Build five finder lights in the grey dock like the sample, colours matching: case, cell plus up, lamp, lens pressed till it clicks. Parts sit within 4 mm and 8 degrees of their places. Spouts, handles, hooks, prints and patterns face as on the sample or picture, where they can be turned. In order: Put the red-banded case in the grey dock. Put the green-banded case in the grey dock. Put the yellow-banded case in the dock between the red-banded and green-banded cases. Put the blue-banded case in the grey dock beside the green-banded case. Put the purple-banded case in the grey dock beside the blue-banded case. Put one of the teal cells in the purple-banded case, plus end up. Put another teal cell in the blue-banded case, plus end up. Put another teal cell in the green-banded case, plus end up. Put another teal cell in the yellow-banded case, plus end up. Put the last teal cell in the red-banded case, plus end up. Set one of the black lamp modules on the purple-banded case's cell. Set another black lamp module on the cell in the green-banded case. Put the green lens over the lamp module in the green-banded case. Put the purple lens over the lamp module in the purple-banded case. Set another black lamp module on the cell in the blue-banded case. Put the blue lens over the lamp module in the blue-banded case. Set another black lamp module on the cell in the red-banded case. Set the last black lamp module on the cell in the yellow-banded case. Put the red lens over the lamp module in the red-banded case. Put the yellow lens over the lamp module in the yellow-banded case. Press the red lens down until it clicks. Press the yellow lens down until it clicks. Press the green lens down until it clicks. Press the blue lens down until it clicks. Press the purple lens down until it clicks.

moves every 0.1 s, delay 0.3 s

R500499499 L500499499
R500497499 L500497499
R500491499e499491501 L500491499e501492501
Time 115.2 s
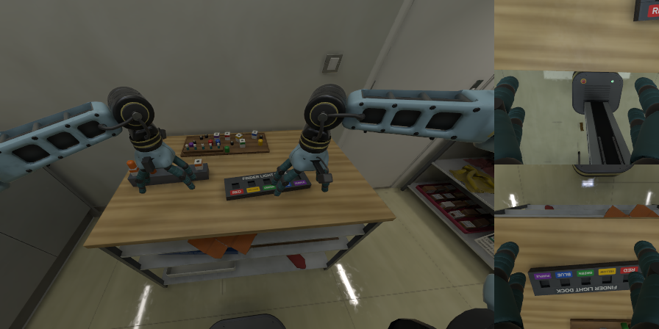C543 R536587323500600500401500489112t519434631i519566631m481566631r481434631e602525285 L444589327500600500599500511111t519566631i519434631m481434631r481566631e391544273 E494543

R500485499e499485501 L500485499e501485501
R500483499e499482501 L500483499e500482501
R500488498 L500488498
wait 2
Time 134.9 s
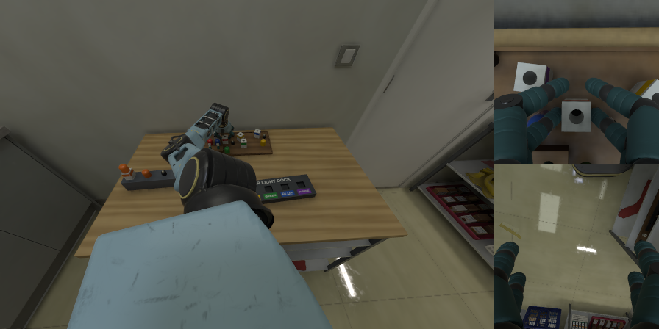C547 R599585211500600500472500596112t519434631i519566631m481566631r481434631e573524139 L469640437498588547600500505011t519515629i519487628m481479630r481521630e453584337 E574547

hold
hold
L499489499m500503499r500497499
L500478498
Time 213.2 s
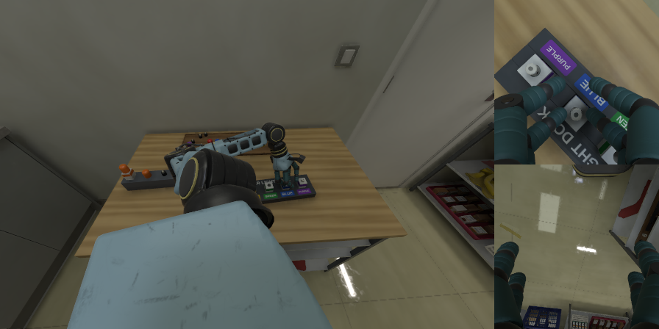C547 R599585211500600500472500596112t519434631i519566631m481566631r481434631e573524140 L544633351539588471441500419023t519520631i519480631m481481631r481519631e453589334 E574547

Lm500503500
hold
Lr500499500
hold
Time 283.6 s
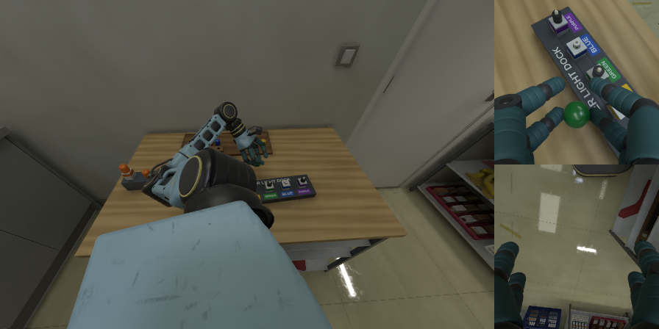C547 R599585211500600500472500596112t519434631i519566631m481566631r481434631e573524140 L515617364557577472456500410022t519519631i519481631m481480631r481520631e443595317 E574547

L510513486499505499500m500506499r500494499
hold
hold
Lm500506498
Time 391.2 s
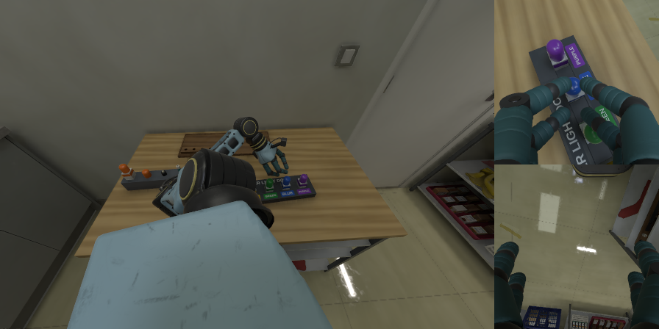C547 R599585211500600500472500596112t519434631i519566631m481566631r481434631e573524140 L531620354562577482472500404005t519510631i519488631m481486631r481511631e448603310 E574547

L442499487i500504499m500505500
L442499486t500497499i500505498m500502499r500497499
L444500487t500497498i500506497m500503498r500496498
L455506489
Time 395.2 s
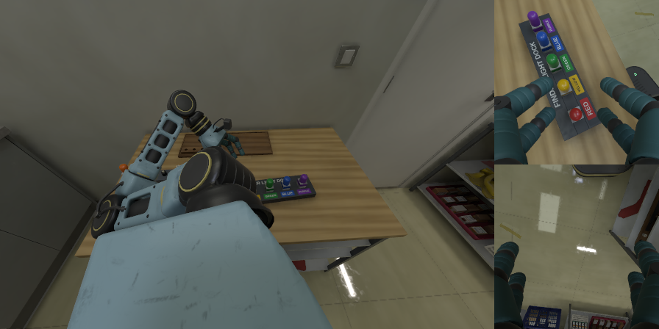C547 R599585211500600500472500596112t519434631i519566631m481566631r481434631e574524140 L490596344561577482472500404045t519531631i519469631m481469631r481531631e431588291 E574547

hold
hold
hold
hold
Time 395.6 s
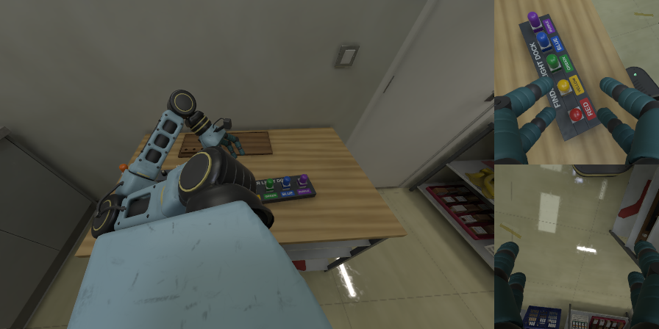C547 R599585211500600500472500596112t519434631i519566631m481566631r481434631e574524140 L490596344561577482472500404045t519531631i519469631m481469631r481531631e431588291 E574547

hold
hold
hold
hold
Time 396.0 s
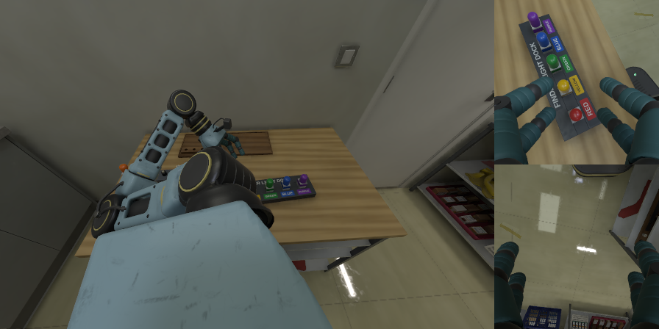C547 R599585211500600500472500596112t519434631i519566631m481566631r481434631e574524140 L490596344561577482472500404045t519531631i519469631m481469631r481531631e431588291 E574547

done
